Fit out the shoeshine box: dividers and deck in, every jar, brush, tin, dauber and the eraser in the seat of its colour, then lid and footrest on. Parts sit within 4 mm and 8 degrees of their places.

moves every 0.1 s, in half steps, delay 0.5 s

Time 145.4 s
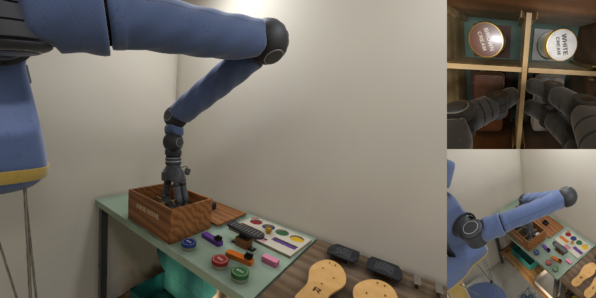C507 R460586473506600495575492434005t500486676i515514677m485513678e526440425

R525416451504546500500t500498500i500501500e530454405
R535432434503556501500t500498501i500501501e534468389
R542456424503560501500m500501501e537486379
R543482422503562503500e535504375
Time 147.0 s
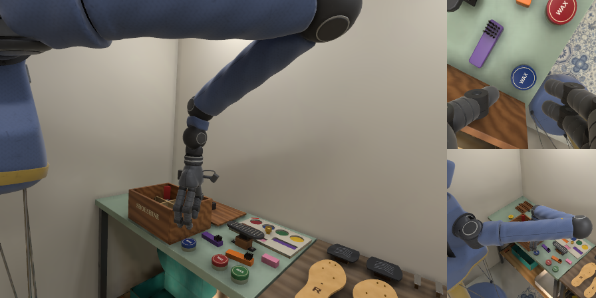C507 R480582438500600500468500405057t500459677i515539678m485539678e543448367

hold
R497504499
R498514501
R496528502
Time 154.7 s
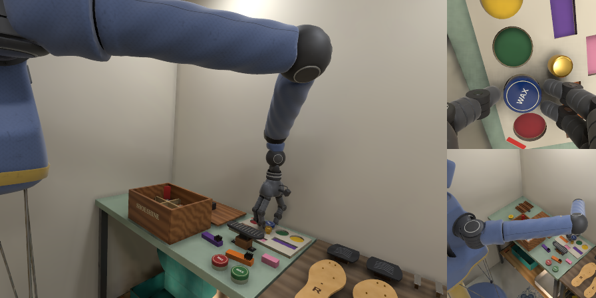C507 R556594484500600500415500448056t500460677i515539678m485538678e541456388

R429472406503502503500
R426484405502502504500
R426494403502502506500e498508399
R426500403504502505500e493510395
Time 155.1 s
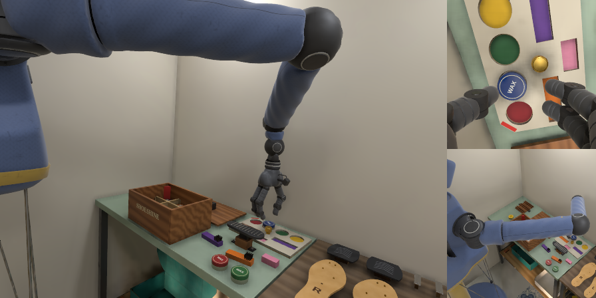C507 R551581476500600501414500449058t500459677i515539678m485539678e543449374

R425504401e491518393
R427508402503502503500e486522398
R428514404504502505500e482520397
R429520406
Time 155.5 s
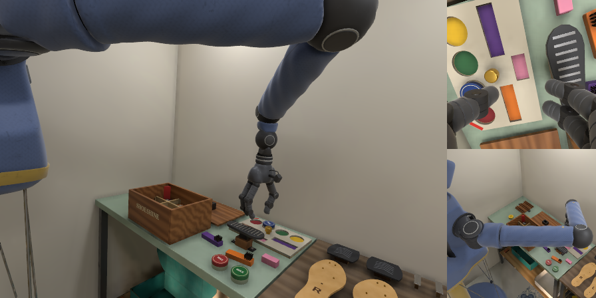C507 R536576457498600504414501449058t500459677i515540678m485539678e543449351

R435524414502500504500
R444526428
R461524447501502502500
R474520468
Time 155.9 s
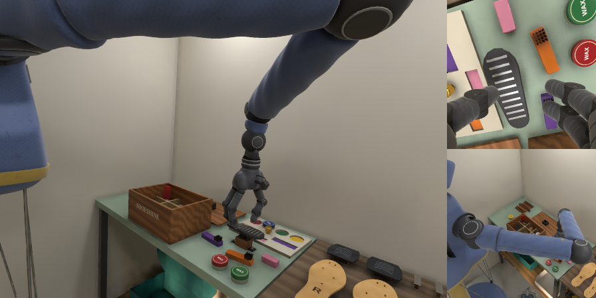C507 R523577439497600507413501451058t500459677i515540678m485539678e541452334

R486512486
R494504496
hold
hold
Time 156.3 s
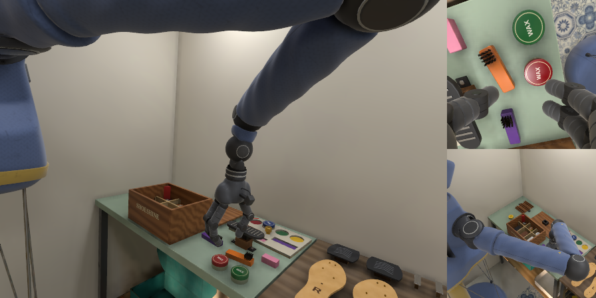C507 R509583421495599509413500451058t500459677i515540678m485539678e537456316

R497504499
R497514499
R497528499
R498536501
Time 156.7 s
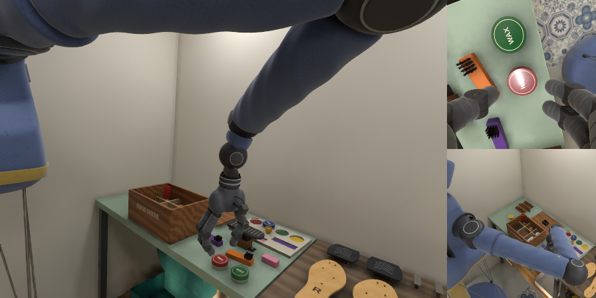C507 R506586417495599509412500452058t500459677i515540678m485539678e536458313

R498534501
R498526501
R497518499
R497512499
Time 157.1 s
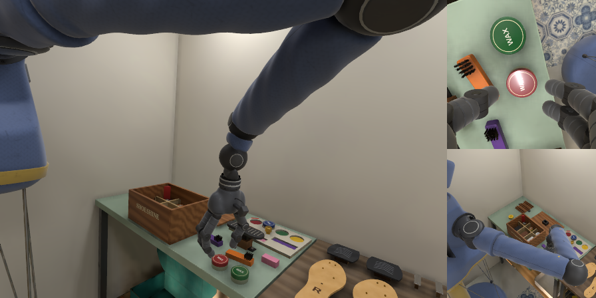C507 R506589416495599509412500452058t500459677i515540678m485539678e536459314

R497504499
R497500499
hold
Rt500504500i500496500m500496500
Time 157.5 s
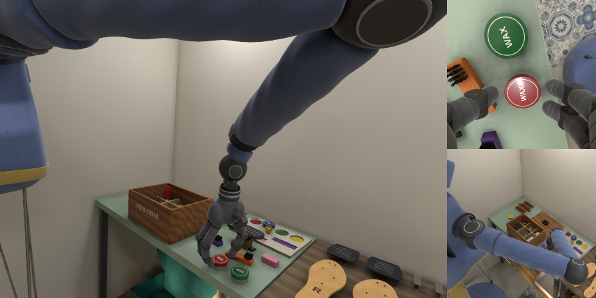C507 R506596416495599509412500452058t500459677i515540678m485539678e537461316

Rt500512500i500488500m500488500
Rt500512500i500488500m500488500
Rt500502500i500498500m500498500
Rt500503498i500498499m500498499
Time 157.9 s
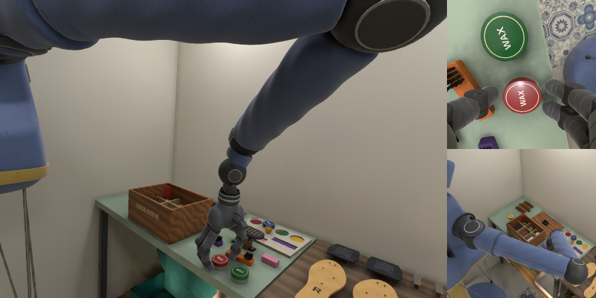C507 R506597416495599509412500452058t500459677i515540678m485539678e537462316

Rt500507497i500496498m500496498
Rt500508497i500495498m500495498
Rt500509498i500493498m500493498
Rm500493499
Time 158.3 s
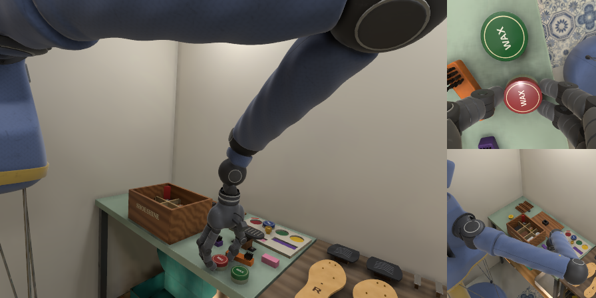C507 R506597416495599509412500452042t500467677i515531679m485531679e537462316

hold
hold
R498486501
R499470503
R507450517
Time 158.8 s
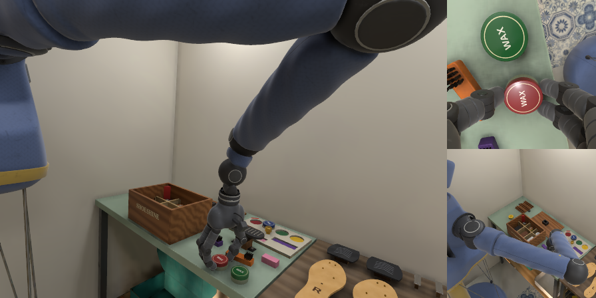C507 R506597416495599509412500452041t500468676i515532678m485532677e537462316

R515434537
R528432564500502500500
R540436587498504501500e519470568
R548450601498506501500e522468586
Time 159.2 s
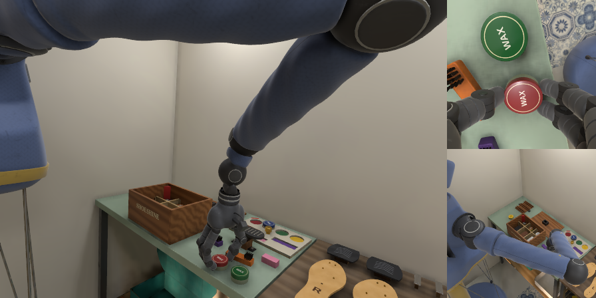C507 R507596416495599509412500452041t500468676i515532678m485531678e537461315

R551460609
R553474608499506498500
R553482608499506498500e514488598
R551490609500506500500e510492602
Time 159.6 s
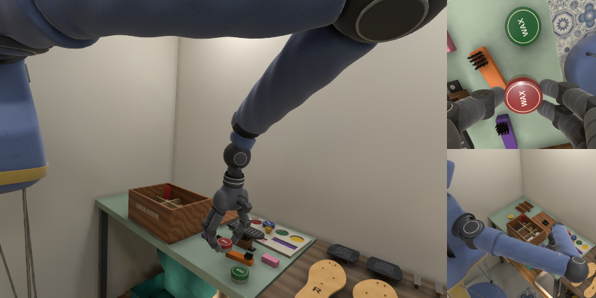C507 R511583426495599510412500453041t500468676i515532678m485531678e539457323

R552496611502506499500e505494606
R552508611501506497500
R551516609501506497500
R550530605
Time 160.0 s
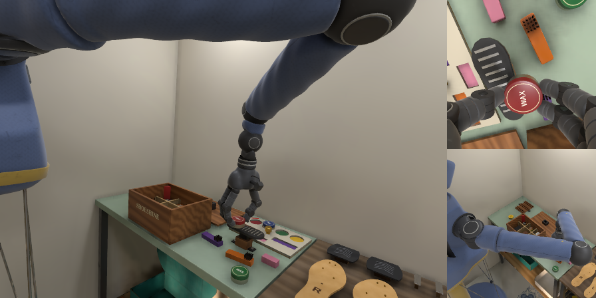C507 R522577446494599509410499456041t500468676i515532678m485531678e542453339

R547540598502504499500e489526604
R536550578502504499500e490528586
R524554553501504497500
R513544527
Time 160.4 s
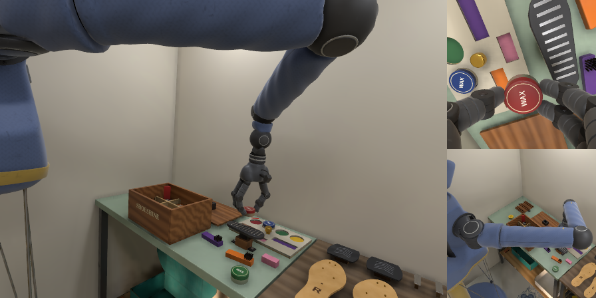C507 R533577470494599509409498460041t500468676i515532678m485531678e543451362

R503536507
R500514500
hold
R497498499
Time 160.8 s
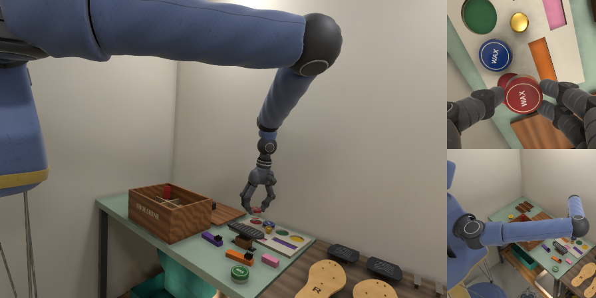C507 R544587492494599508407497463041t500468676i515532678m485531678e541457386

hold
hold
R497502499
R497506497503500501500
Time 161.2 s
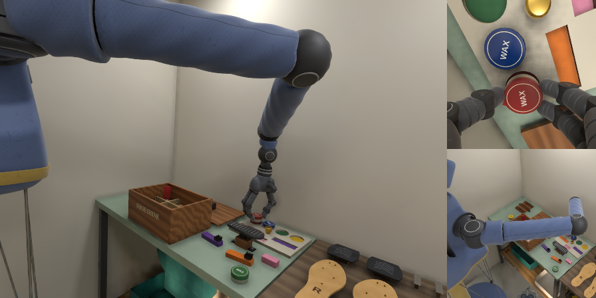C507 R545593494495599509407498463041t500468676i515532678m485531678e541460389

R497506499
R497502499
R496502502
R497506499
